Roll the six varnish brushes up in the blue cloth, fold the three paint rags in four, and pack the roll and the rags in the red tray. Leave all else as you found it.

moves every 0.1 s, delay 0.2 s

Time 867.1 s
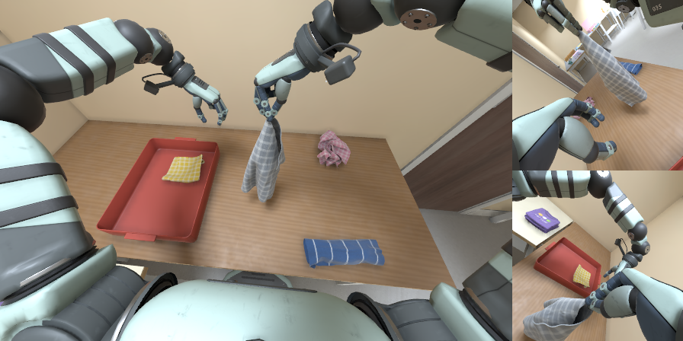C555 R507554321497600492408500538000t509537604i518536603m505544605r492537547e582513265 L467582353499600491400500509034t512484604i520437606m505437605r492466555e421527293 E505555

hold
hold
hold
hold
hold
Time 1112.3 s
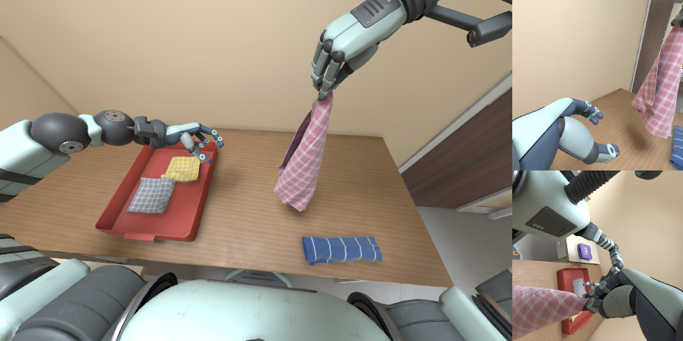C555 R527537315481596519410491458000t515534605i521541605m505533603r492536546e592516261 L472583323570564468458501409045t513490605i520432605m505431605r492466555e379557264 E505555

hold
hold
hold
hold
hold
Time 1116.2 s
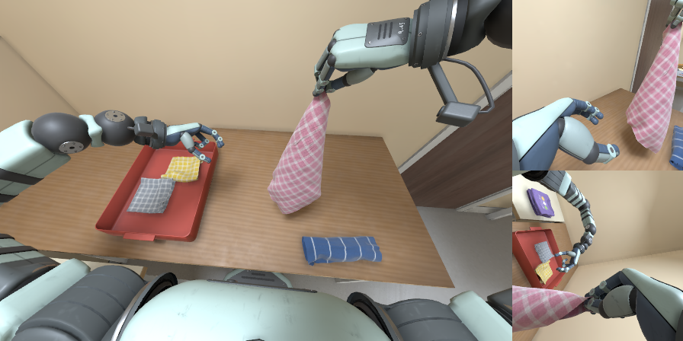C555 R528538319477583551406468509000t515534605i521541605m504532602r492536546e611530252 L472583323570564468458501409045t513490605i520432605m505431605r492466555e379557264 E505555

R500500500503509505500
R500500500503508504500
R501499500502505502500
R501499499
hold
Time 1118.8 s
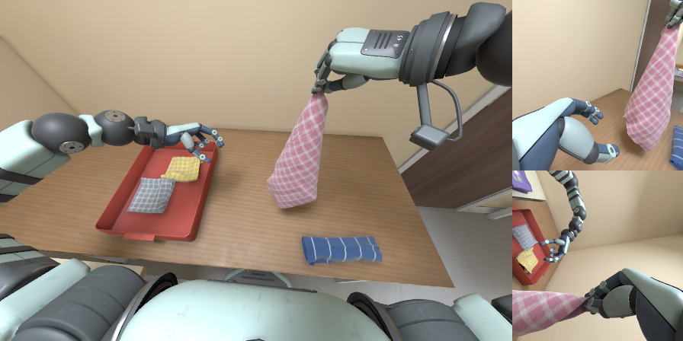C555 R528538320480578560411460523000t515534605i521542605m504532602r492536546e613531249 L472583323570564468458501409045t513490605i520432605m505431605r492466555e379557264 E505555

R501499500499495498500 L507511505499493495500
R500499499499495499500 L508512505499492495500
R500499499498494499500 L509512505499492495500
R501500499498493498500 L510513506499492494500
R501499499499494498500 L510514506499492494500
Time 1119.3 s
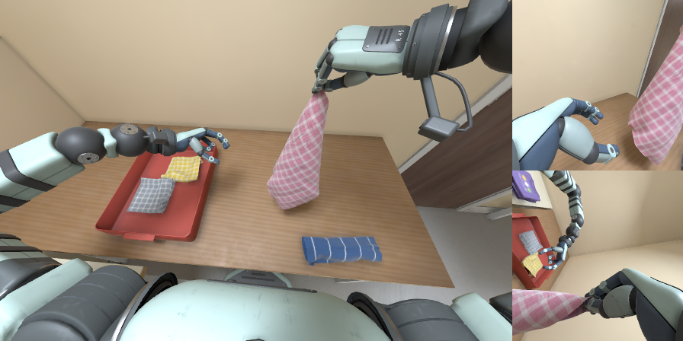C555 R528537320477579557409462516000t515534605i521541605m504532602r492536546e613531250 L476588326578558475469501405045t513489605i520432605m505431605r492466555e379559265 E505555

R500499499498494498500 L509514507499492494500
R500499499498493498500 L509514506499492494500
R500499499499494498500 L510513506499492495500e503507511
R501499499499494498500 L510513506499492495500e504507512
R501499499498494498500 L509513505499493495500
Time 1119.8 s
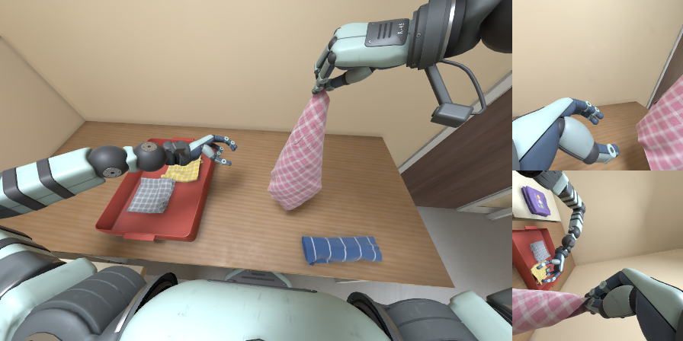C555 R528537320474582550406466506000t515534605i521541605m504532602r492536546e612531252 L482596330587548487484501401045t513489605i520432605m505431605r492466555e380562269 E505555

R500500499498495498500 L508511505499493495500
R500499499499495498500 L508510505499494495500
R500499499499496499500 L507509503500495496500
R500500499499498499500 L504505501500497498500
hold
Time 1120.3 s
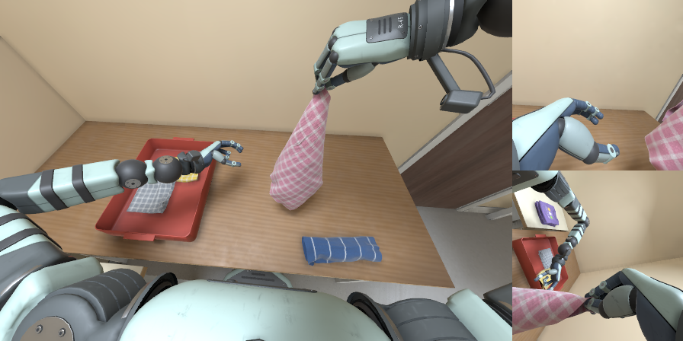C555 R528537320472585545405470497000t515534605i521541605m504532602r492536546e610529254 L487603334592540498497500400045t513489605i520432605m505431605r492466555e383565276 E505555

hold
hold
hold
hold
hold
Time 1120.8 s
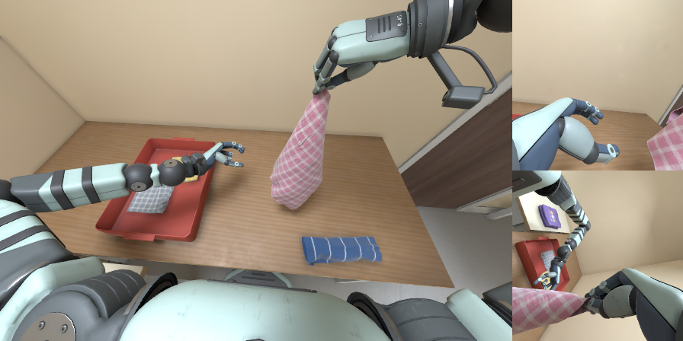C555 R528538320472585544404471495000t515534605i521541605m504532602r492536546e609529255 L488604335593538500500500400045t513489605i520432605m505431605r492466555e384566277 E505555

hold
L506496500500501500500t500496500i500504500m500503500
L512493500500503499500t500495500i500505500m500505500
L516491500500504499500t500495500i500505500m500505500
L517489501500505499500t500495500i500505500m500505500
L518488501500505498500t500495500i500505500m500505500
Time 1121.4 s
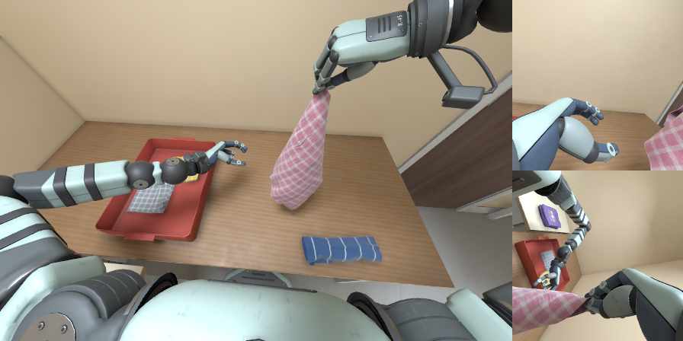C555 R528538320472585544404471495000t515534605i521541605m504532602r492536546e609529255 L490603335593537498498500400040t513487605i520435605m505434605r492466555e386565280 E505555

L519488500500505498500t500498500i500501500m500502500
L520488501500505499500t500494499i499503500m500503500
L520488501500506499500t500499500i500501500m500501500
L520488501500506498500t500494499i499503500m500503500
L520488501500505498500t500501500i501500500m500501500
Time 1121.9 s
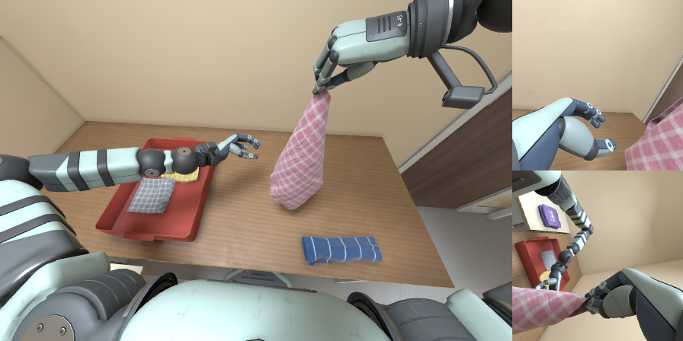C555 R528538320472585544404471495000t515534605i521541605m504532602r492536546e609529255 L501597336593535489489499401028t513481605i520440605m505440605r492466555e392560287 E505555

L519489501500505498500i500499500
L517490500500505499500i500499500
L515491500500504499500
L513491500500503499500
L508495499500502499500
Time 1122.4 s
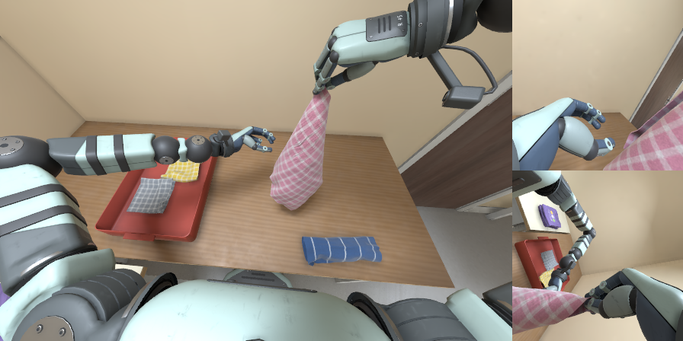C555 R528538320472585544404471495000t515534605i521541605m504532602r492536546e609529255 L511591336592532479478499402026t513480604i520441605m505442605r492466555e399557294 E505555

L502498499
hold
hold
hold
hold
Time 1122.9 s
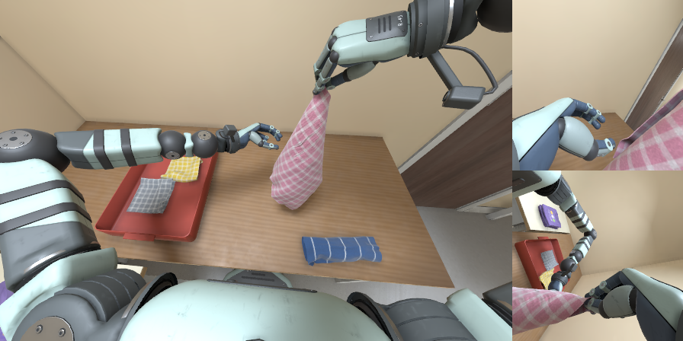C555 R528538320472585544404471495000t515534605i521541605m504532602r492536546e609529255 L515589336592531476475500403026t513480604i520441605m505442605r492466555e402556296 E505555

L504500498
L508500497
L510501496
L511502495
L511502495
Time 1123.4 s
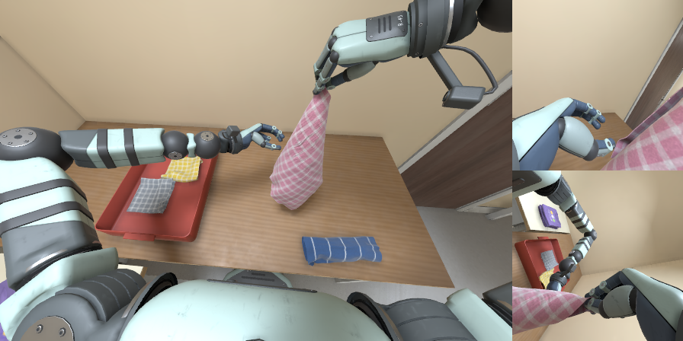C555 R528538320472585544404471495000t515534605i521541605m504532602r492536546e609529255 L517589336592531476475500403026t513480604i520441605m505442605r492466555e403556297 E505555

L510503496
L508504497
L508505497
L507505497
L505506497
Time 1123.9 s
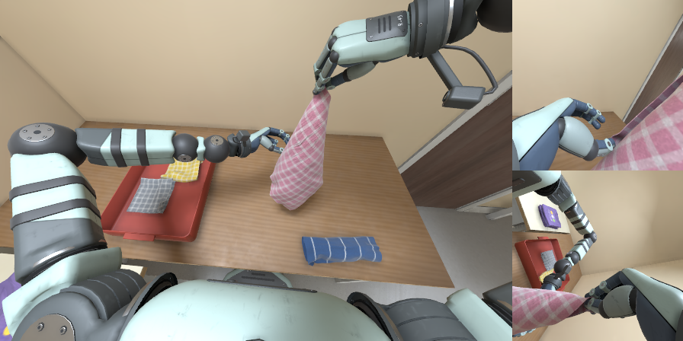C555 R528538320472585544404471495000t515534605i521541605m504532602r492536546e609529255 L523591334592531476475500403026t513480604i520441605m505442605r492466555e408556300 E505555

L504507497e504509504
L503507498
L501504499
hold
hold
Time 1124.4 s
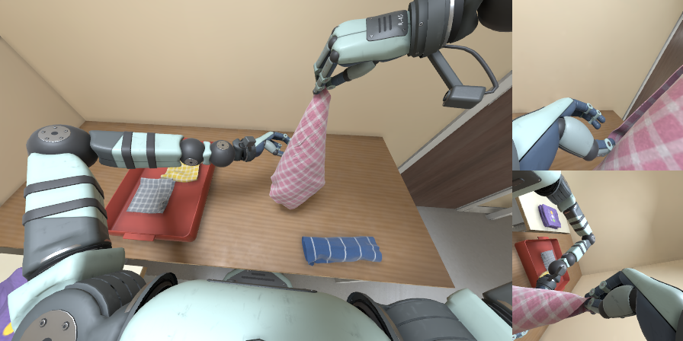C555 R528537320472585544404471495000t515534605i521541605m504532602r492536546e609529255 L525595334592531476475500403026t513480604i520441605m505442605r492466555e410559302 E505555

hold
hold
hold
hold
hold
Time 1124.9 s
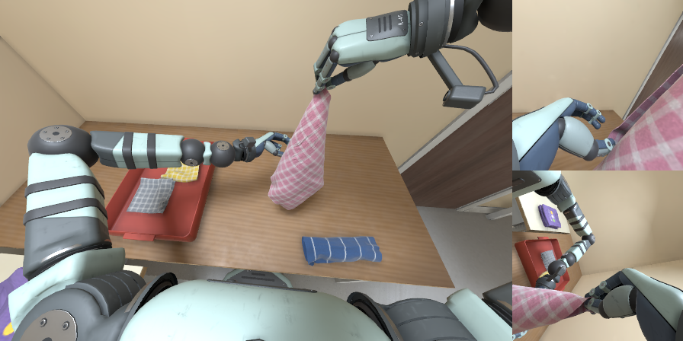C555 R528537320472585544404471495000t515534605i521541605m504532602r492536546e609529255 L525595334592531476475500403026t513480604i520441605m505442605r492466555e410559302 E505555

hold
L502499498
L505500498
L506500498
L506500499
L505500499
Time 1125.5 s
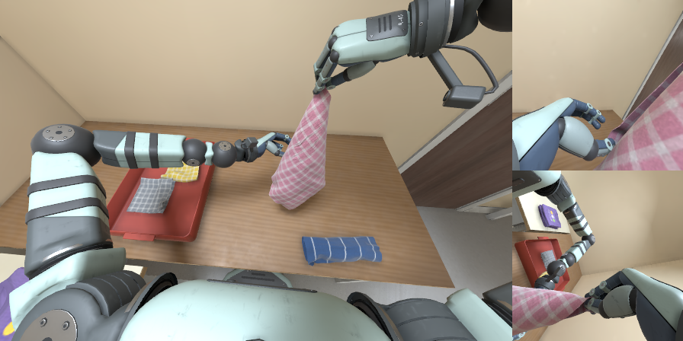C555 R528537320472585544404471495000t515534605i521541605m504532602r492536546e609529255 L527595333592531476475500403026t513480604i520441605m505442605r492466555e411559303 E505555

L505500498
hold
hold
hold
hold
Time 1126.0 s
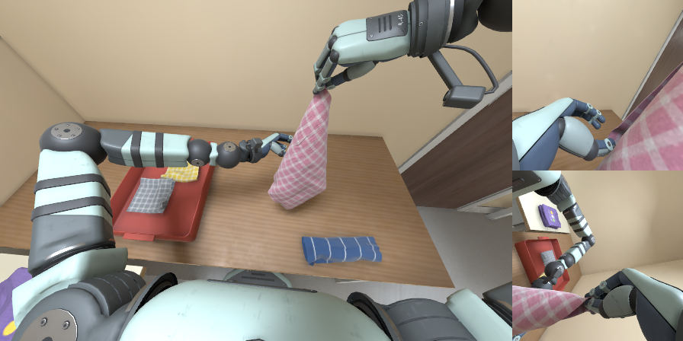C555 R528537320472585544405471495000t515534605i521541605m504532602r492536546e609529255 L529595333592531476475500403026t513480604i520441605m505442605r492466555e414559304 E505555

hold
hold
L499500499
hold
L499499499
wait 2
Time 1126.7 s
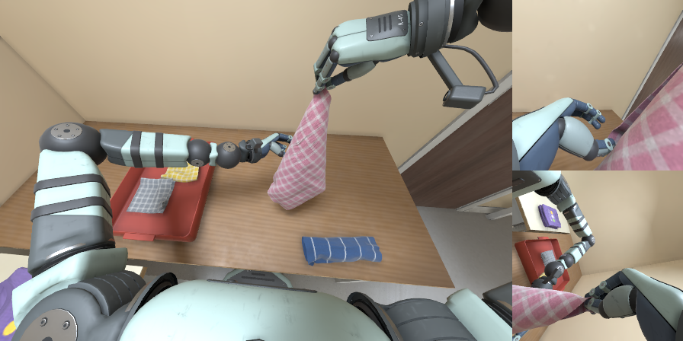C555 R528537320472585544405471495000t515534605i521541605m504532602r492536546e609529255 L529595333592531476475500403026t513480604i520441605m505442605r492466555e414559304 E505555

hold
hold
hold
hold
hold
hold
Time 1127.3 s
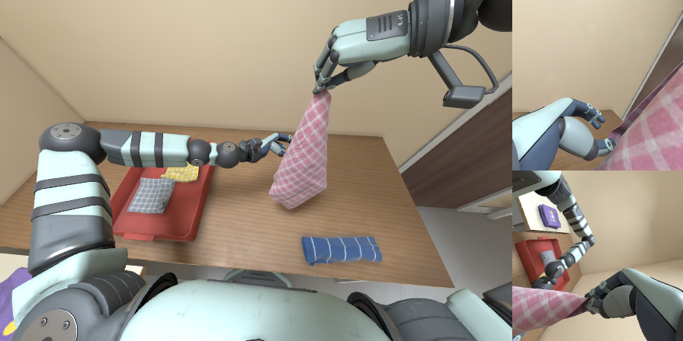C555 R528537320472585544405471495000t515534605i521541605m504532602r492536546e609529255 L529595333592531476475500403026t513480604i520441605m505442605r492466555e414559304 E505555

hold
hold
hold
hold
hold
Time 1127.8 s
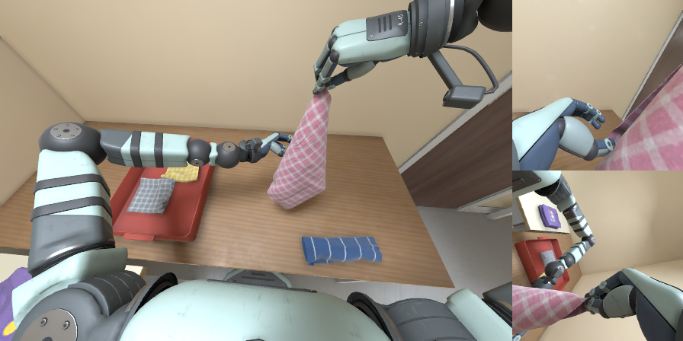C555 R528537320472585544405471495000t515534605i521541605m504532602r492536546e609529255 L529595333592531476475500403026t513480604i520441605m505442605r492466555e414559304 E505555

hold
L499500499500502500500
L499499498501505500500
L499499498501506500500
L500499498500507500500
L500500497500507500500
L500500497500507500500
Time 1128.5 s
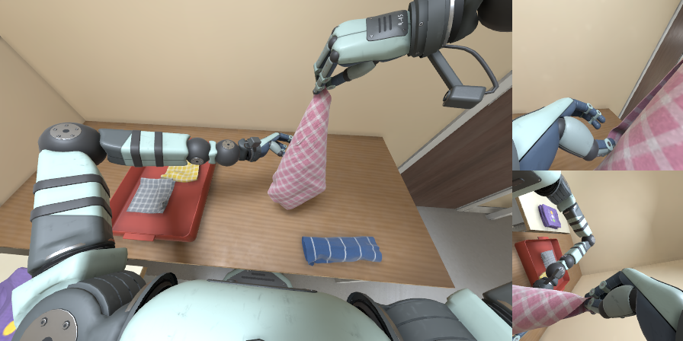C555 R528537320472585544405471495000t515534605i521541605m504532602r492536546e609529255 L529595333591531471469500405026t513480604i520441605m505442605r492466555e413559304 E505555

L500499497500507500500
L500499497500507500500
L500499498500506500500
L500499498500505500500
L500499498500503500500
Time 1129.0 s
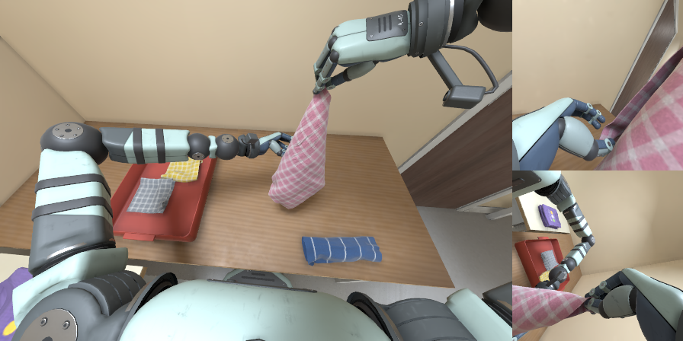C555 R528537320472585544404471495000t515534605i521541605m504532602r492536546e609529255 L529595331586531459457500410026t513480604i520441605m505442605r492466555e414559304 E505555

hold
hold
hold
hold
hold
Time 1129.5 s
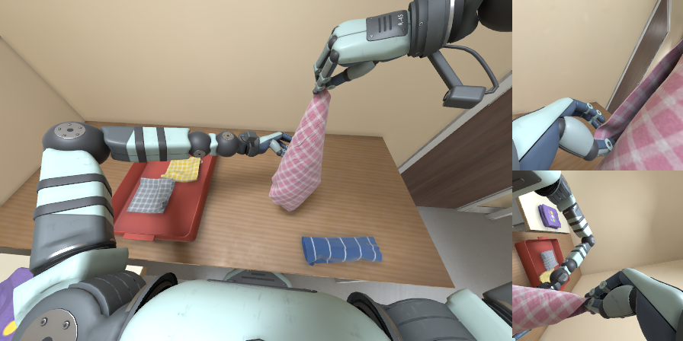C555 R528537320472585544404471495000t515534605i521541605m504532602r492536546e609529255 L529595331584531455452500412026t513480604i520441605m505442605r492466555e415559305 E505555

hold
hold
hold
L497499500
L495499501
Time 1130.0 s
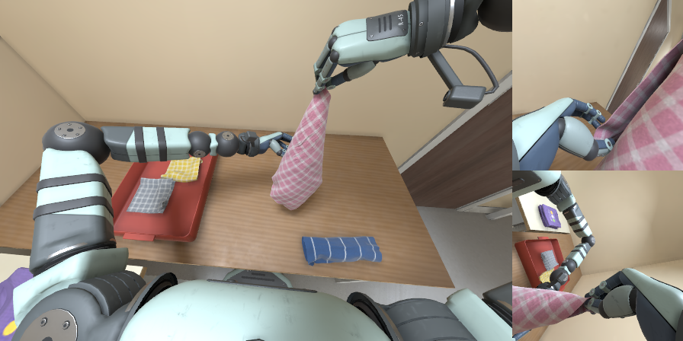C555 R528537320472585544405471495000t515534605i521541605m504532602r492536546e609529255 L529595331584531455452500412026t513480604i520441605m505442605r492466555e415559305 E505555

L495499502
L495499502
L494499502
L495498501
L497498500
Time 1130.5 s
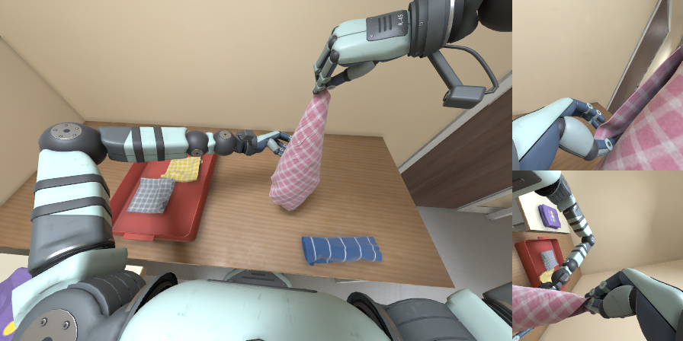C555 R528537320472585544405471495000t515534605i521541605m504532602r492536546e609529255 L527595332584531455452500412026t513480604i520441605m505442605r492466555e413559304 E505555

hold
hold
hold
hold
hold
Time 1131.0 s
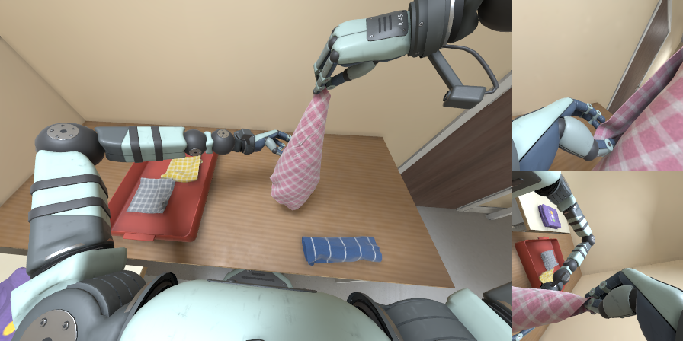C555 R528537320472585544405471495000t515534605i521541605m504532602r492536546e609529255 L526595333584531455453500412026t513480604i520441605m505442605r492466555e413559304 E505555

hold
hold
hold
hold
hold
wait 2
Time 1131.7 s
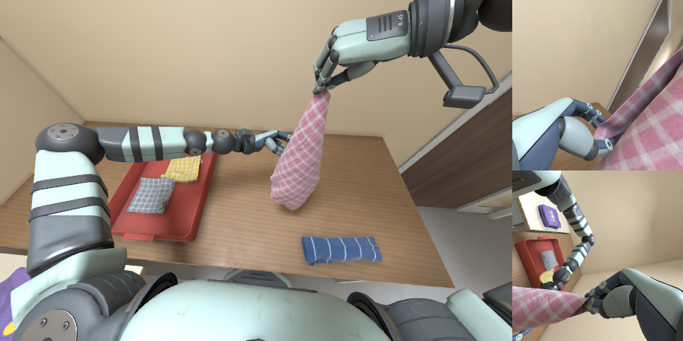C555 R528537320472585544404471495000t515534605i521541605m504532602r492536546e609529255 L526595333584531455453500412026t513480604i520441605m505442605r492466555e413559304 E505555

hold
hold
L498499499t500499500i500501500m500501500
L496499499t500496500i500504500m500504500
L495499498t500495500i500505500m500505500
L496498498t500495500i500505500m500505500
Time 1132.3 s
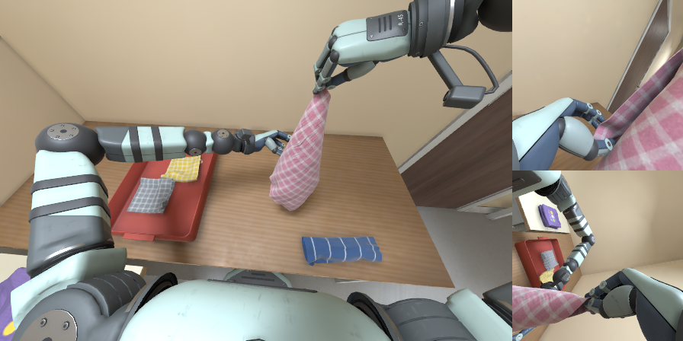C555 R528537320472585544405471495000t515534605i521541605m504532602r492536546e609529255 L526595333584531455453500412026t513480604i520441605m505442605r492466555e412559304 E505555

L496498498t500496500i500505500m500505500
L496499498t500496500i500505500m500505500
Lt499496500i500505500m500505500
L499499499t499496500i500506500m500505500
Lt500496500i500506500m500505500
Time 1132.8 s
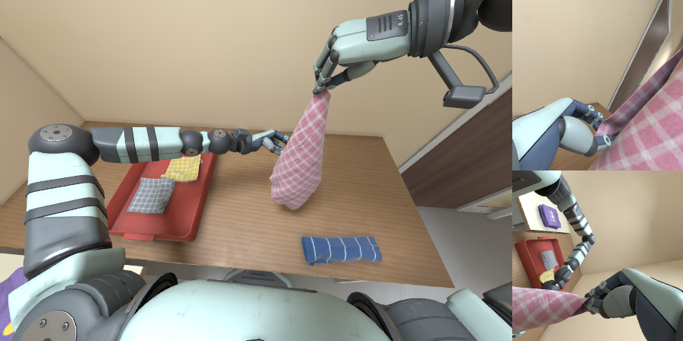C555 R528537320472585544404471495000t515534605i521541605m504532602r492536546e609529255 L524594332584531455453500412012t513474604i520449605m505449605r492466555e411559302 E505555

Lt500495500i500506500m500505500
Lt500495500i500506499m500506500
Lt500495500i500506498m500506500
Lt500494500i500505498m500506499
Lt500494499i499503499m500503498
